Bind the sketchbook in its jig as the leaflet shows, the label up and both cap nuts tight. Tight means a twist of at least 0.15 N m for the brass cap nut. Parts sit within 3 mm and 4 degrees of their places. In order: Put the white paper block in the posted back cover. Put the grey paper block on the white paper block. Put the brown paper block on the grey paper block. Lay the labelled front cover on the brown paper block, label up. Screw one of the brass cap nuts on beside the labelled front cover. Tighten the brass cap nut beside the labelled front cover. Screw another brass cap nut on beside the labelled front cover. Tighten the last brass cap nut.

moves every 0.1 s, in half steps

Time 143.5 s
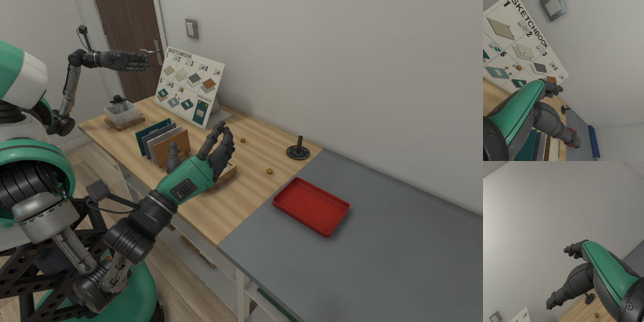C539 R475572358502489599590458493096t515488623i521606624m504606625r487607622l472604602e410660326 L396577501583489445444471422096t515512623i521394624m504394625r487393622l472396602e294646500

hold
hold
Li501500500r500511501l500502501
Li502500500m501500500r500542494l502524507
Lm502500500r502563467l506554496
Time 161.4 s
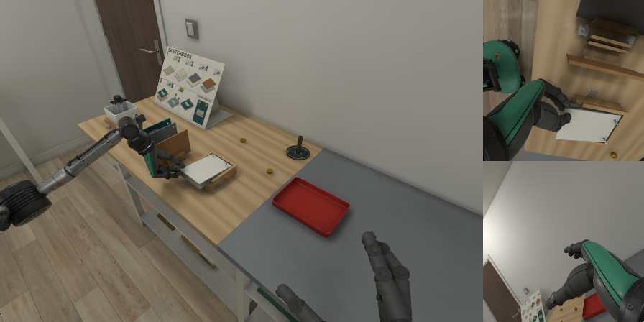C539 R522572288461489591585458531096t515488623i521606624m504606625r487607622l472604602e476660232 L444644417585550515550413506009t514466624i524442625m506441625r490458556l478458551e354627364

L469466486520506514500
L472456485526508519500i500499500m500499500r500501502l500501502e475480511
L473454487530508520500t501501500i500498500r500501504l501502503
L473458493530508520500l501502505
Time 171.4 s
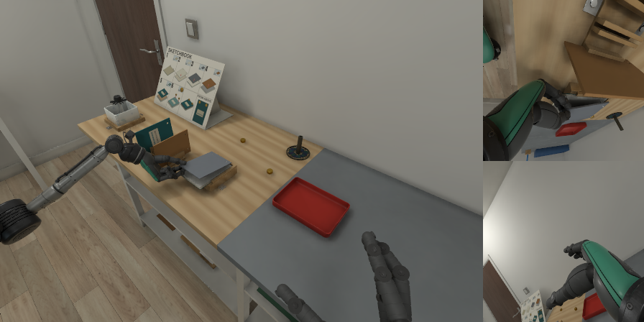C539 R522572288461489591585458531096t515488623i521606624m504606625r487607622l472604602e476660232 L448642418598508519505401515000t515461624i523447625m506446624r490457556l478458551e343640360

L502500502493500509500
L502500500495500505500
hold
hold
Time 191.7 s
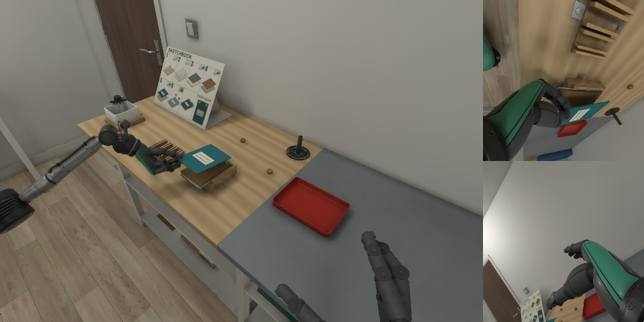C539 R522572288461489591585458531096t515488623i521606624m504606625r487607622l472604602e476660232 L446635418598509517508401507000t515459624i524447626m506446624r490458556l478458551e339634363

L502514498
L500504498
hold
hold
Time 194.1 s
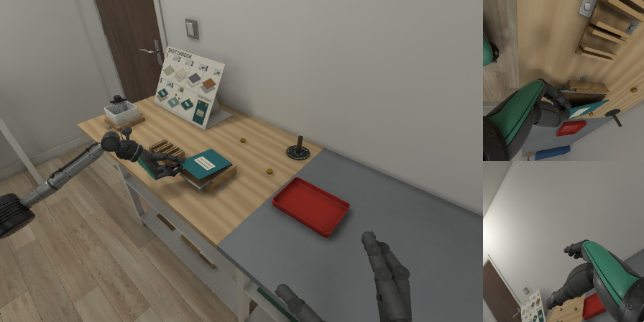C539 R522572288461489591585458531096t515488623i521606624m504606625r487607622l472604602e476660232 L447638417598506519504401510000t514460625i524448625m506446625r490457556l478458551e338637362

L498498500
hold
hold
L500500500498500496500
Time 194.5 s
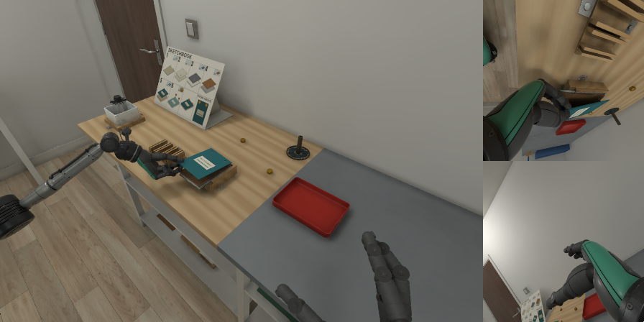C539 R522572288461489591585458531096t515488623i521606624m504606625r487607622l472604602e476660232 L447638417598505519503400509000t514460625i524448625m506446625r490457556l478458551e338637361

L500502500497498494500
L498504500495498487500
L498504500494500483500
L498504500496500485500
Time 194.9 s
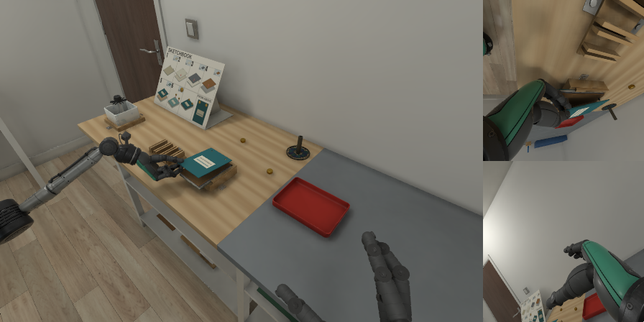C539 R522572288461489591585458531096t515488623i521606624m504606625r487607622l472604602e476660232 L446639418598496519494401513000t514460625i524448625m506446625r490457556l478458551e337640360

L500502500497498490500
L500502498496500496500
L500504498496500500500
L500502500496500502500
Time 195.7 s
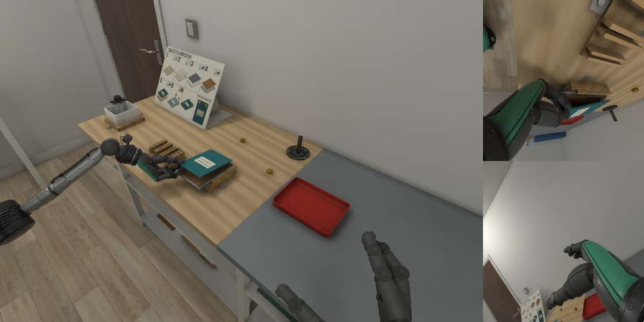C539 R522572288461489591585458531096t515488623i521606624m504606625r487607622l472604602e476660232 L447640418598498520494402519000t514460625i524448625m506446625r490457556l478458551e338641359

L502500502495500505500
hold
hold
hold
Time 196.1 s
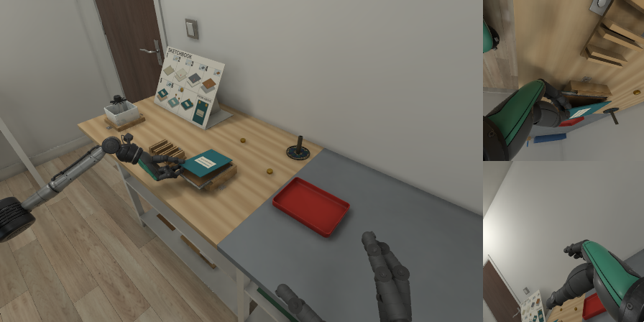C539 R522572288461489591585458531096t515488623i521606624m504606625r487607622l472604602e476660232 L447640418598500520496402521000t514460624i524448625m506446625r490457556l478458551e338639360

L498496498504500496500
L496492496509500493500
L496492498511500489500
L496492498511500489500
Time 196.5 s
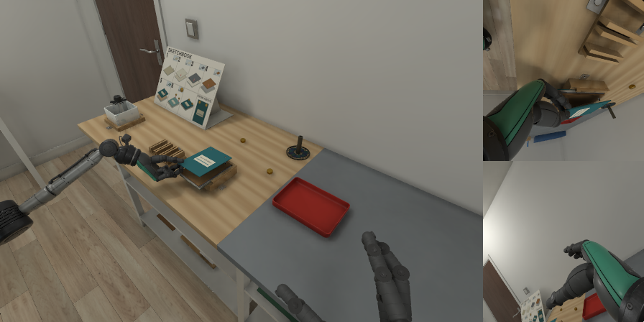C539 R522572288461489591585458531096t515488623i521606624m504606625r487607622l472604602e476660232 L446639418598494520490402515000t514460625i524448625m506446625r490457556l478458551e336641359

hold
hold
hold
L500498500498502502500
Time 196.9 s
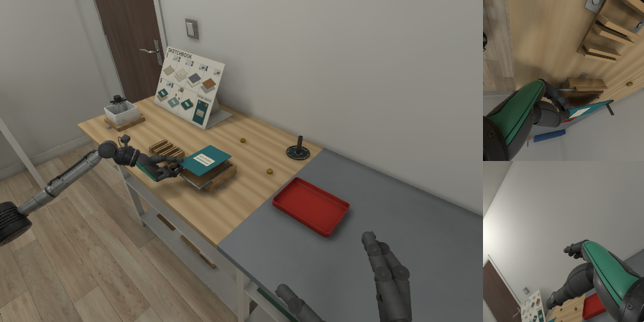C539 R522572288461489591585458531096t515488623i521606624m504606625r487607622l472604602e476660232 L446638417598492520489401513000t514460624i524448625m506446625r490457556l478458551e335642359

L500498500494504503500
L502498500493506505500t504480491
L500500500493506507500
hold
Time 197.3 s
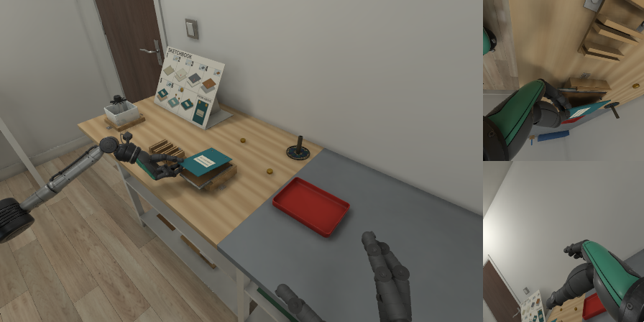C539 R522572288461489591585458531096t515488623i521606624m504606625r487607622l472604602e476660232 L446638417599496517493402518000t515460624i524448625m506446625r490457556l478458551e337640360

hold
hold
L500500498500498502500
hold
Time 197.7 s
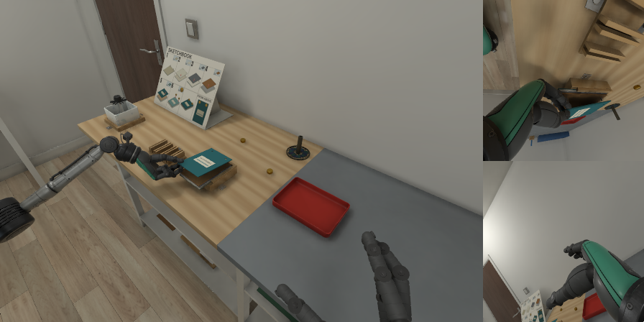C539 R522572288461489591585458531096t515488623i521606624m504606625r487607622l472604602e476660232 L446639417599498517495402519000t515460624i524448625m506446625r490457556l478458551e338639360

L500502500500498502500
L500504500
L500502500498500502500
L502502500496500504500
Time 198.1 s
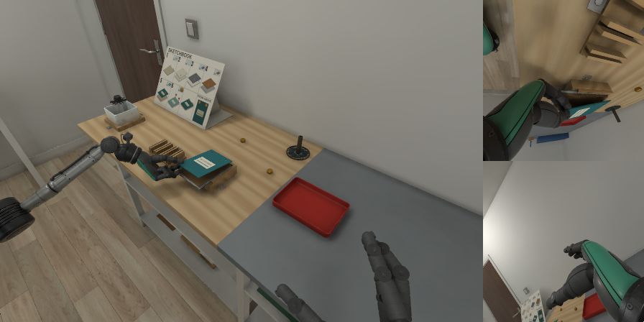C539 R522572288461489591585458531096t515488623i521606624m504606625r487607622l472604602e476660232 L446639417598500518496402520000t515460624i524448625m506446625r490457556l478458551e338639360

L502500500496500504500
L502500500498500504500
L500502502496500504500
L502502502493500505500
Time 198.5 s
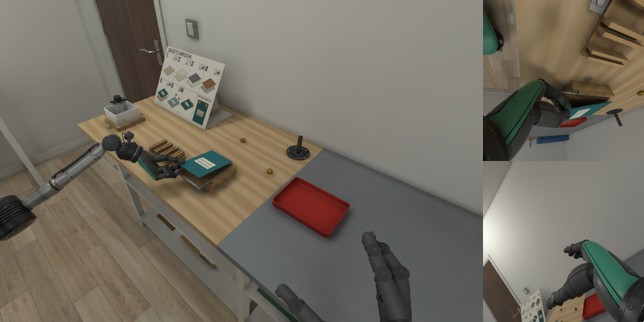C539 R522572288461489591585458531096t515488623i521606624m504606625r487607622l472604602e476660232 L447640418598503518499403523000t515460624i524448625m506446625r490457556l478458551e339638361

hold
hold
hold
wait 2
L500500500t504480492m499508496
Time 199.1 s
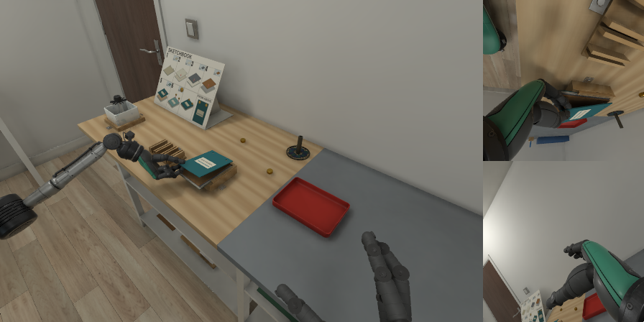C539 R522572288461489591585458531096t515488623i521606624m504606625r487607622l472604602e476660232 L447640418598505517500403524000t515459624i524448625m506446625r490457556l478458551e340637361

L500502500
hold
hold
hold
L498498500
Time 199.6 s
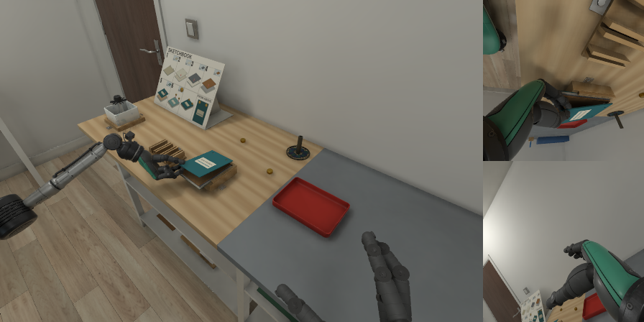C539 R522572288461489591585458531096t515488623i521606624m504606625r487607622l472604602e476660232 L447640418598505517500403524000t515460624i524448625m506446625r490457556l478458551e340637361

L498498500500502500500
L498500500
L500502498
hold
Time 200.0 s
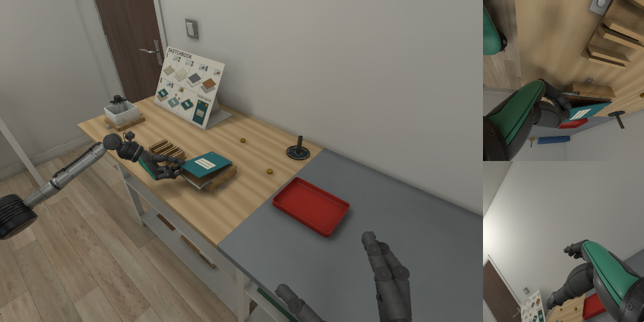C539 R522572288461489591585458531096t515488623i521606624m504606625r487607622l472604602e476660232 L447641418598505517501403524000t515460624i524448625m506446625r490457556l478458551e340637361

L500502500
hold
hold
hold
L500500502504502504500
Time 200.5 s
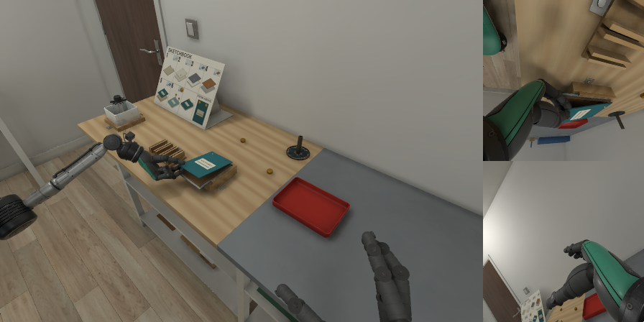C539 R522572288461489591585458531096t515488623i521606624m504606625r487607622l472604602e476660232 L447641418598505517501403524000t515460624i524448625m506446625r490457556l478458551e340637361

L500498502507504507500
L500498502505502507500
hold
hold
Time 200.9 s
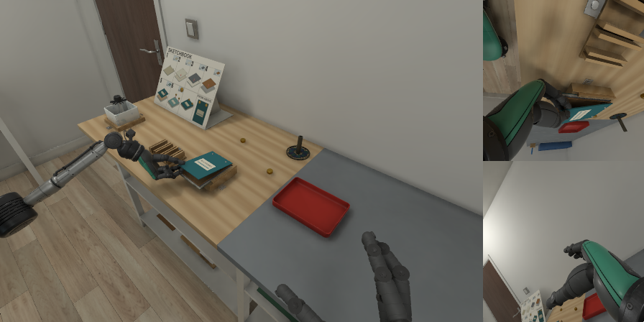C539 R522572288461489591585458531096t515488623i521606624m504606625r487607622l472604602e476660232 L447641418598508515505402521000t515460624i524448625m506446625r490457556l478458551e340636362

hold
L500496498503502506500t502490496i499504498m500504498
L502494498507502513500t500499500i500501500m500501500
L504490498512502521500t500501500i500499500m500499500
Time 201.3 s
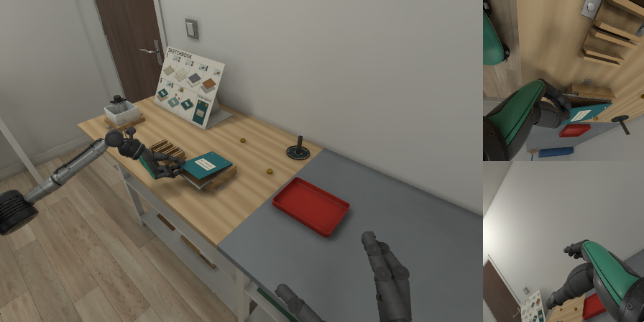C539 R522572288461489591585458531096t515488623i521606624m504606625r487607622l472604602e476660232 L447641418598514515512402517000t514461625i524447626m506445625r490457556l478458551e341634363

L504488496515504530500t500501500i500499500m500498500
L506488497514504534500t500502500i500498500m500497500
L506494499512504536500t500502500i500498500m500497500
L502500498506502535500t500505500i500494499m500496500r500502503l500501503
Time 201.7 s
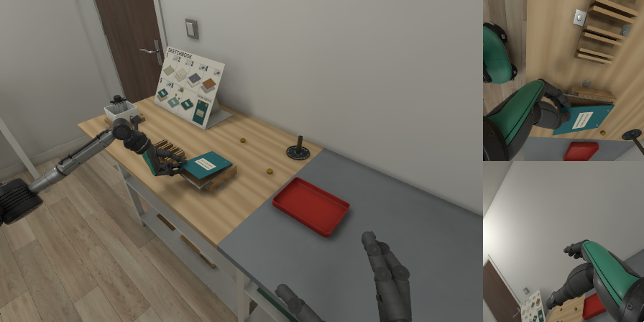C539 R522572288461489591585458531096t515488623i521606624m504606625r487607622l472604602e476660232 L448640418592536514536407507005t514463625i524444626m506442625r490457556l478458551e347626365

L498506498500500532500r500503504
L486508496497500522500t501503500r500502507l501502506
L476502495499500512500l501501503
L468492494503504506500r500500504l500500503
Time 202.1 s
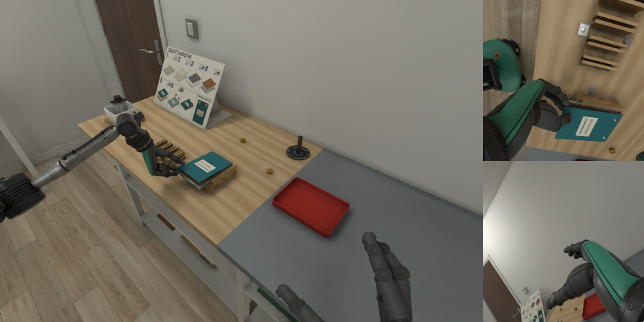C539 R522572288461489591585458531096t515488623i521606624m504606625r487607622l472604602e476660232 L444642417586549514549413507013t515467624i524439625m506439625r490460563l478460556e350622366

R498500502 L468482494509508505500l500500502e469494506
R499506510496500498500 L473468493517516506500r500500502e467486508
R499514524491500493500 L477454491523522507500
R499524540485500490500 L481452488527524507500l501500501
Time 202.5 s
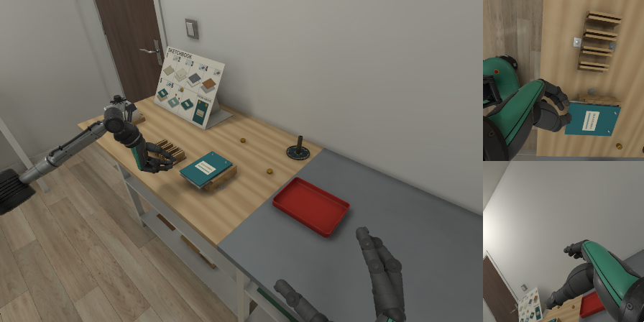C539 R522574292461494592584456533096t515488623i521606624m504606625r487607622l472604602e476660232 L438634415585551510552416489013t515467624i524439625m506440625r490460566l478460558e344620368

R498532554481500488500 L486452482527524507500
R496542568476500483500 L496458469527522507500
R495548578472502479500 L503464454527522507500l500501501
R496552584470502478500 L516472433527524507500
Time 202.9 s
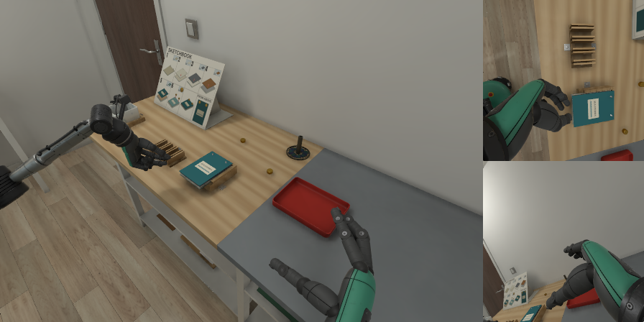C539 R521584307462516591578452541096t515488623i521606624m504606625r487607622l472604602e478658230 L438626407584554507552423463013t515467624i524439625m506440625r490460566l479461559e340618369

R496552586470502478500 L526478418527524507500
R496552586470502478500 L531482411527524507500
R496552586468502478500 L531482407527524507500e514490502
R494552586468502478500 L533482405525524507500e520484502
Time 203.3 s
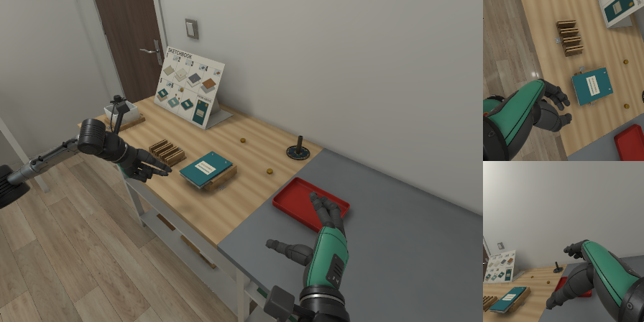C539 R520597326467542584570451552096t515488623i521606624m504606625r487607622l472604602e483653229 L444622387582557503547436439013t515467624i524439625m506440625r490460566l478461560e341617369

R494552586470502478500 L533482405525524507500
R496552586470502478500 L533482405527524507500
R496552586471502476500 L533482405527524507500
R496552586471502476500 L533482405527524507500
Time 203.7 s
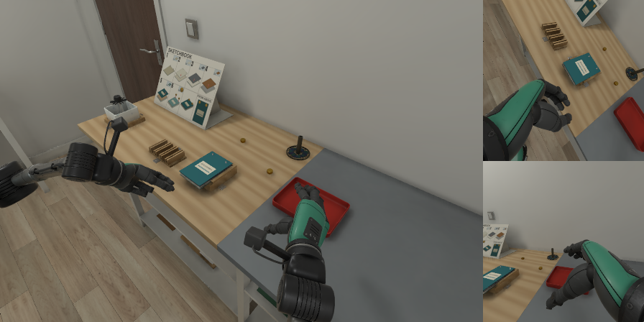C539 R519609344475564573562453563096t515488623i521606624m504606625r487607622l472604602e492644231 L451619367579561501538453420013t515467624i524439625m506440625r490460566l478461560e348614369

R494550584472502479500e531464548 L531482405527524507500
R495544576476502481500 L531482405527524507500
R495536564480502486500 L531482405525522507500e558466487
R497526546485502488500 L530484415523520507500e554466484
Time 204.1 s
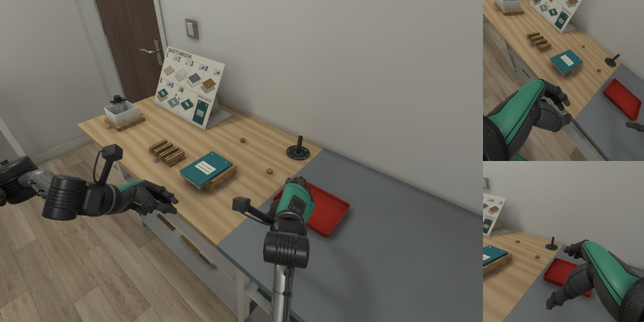C539 R519619359485579560557457570096t515488623i521606624m504606625r487607622l472604602e497638241 L457615347576565501525472407013t515467624i524439625m506440625r490460566l478461560e360608366

R498518532489502491500 L525486426519518506500e546472483
R498508518 L518488446516514504500
L512492465510510501500
L506496485504506500500
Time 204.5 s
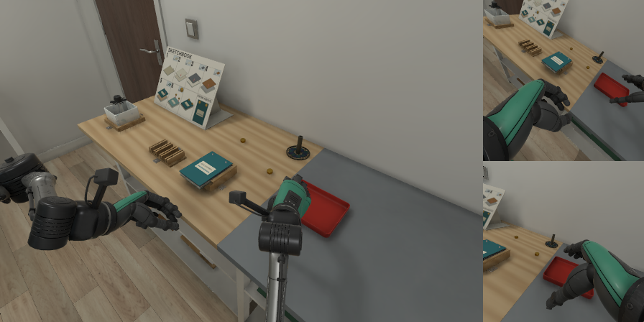C539 R518621362488581557556458572096t515488623i521606624m504606625r487607622l472604602e497638246 L461614336574567501517483403013t515467624i524439625m506440625r490460566l478461560e368603363

L501498494
L498500500500500500500
hold
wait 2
B501501500
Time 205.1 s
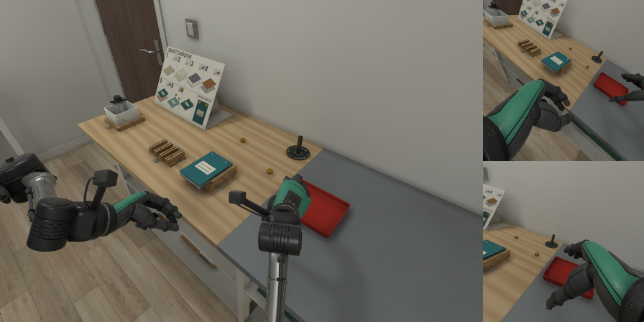C539 R518621362488581557556458571096t515488623i521606624m504606625r487607622l472604602e497638246 L460614336574567501516483403013t515467624i524439625m506440625r490460566l478461560e368603363

B504503500
B509506501
B514510501
B519513502
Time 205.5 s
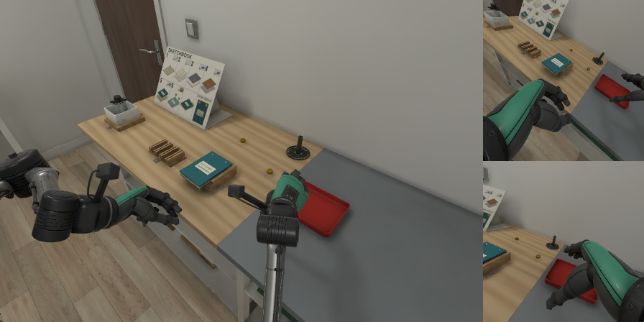C539 R518621367487581558556458571096t515488623i521606624m504606625r487607622l472604602e496638250 L460614342574567501517483403013t515467624i524439625m506440625r490460566l478461560e367603367

R500500504 L500500504 B523516502
B527519502
B531522502
B534524503
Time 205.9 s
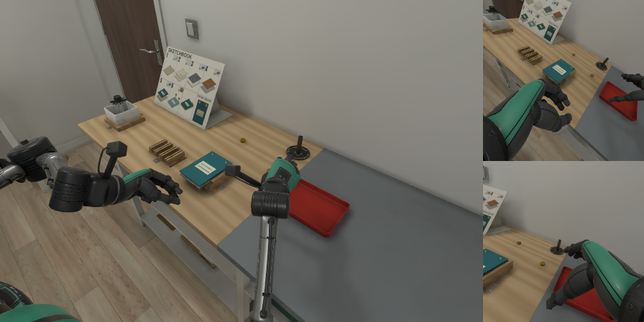C539 R515621383487581557555458572096t515488623i521606624m504606625r487607622l472604602e495638265 L457613357574567501517483403013t515467624i524439625m506440625r490460566l478461560e365603381

B536526503
B537527503
B539528503
B540528503
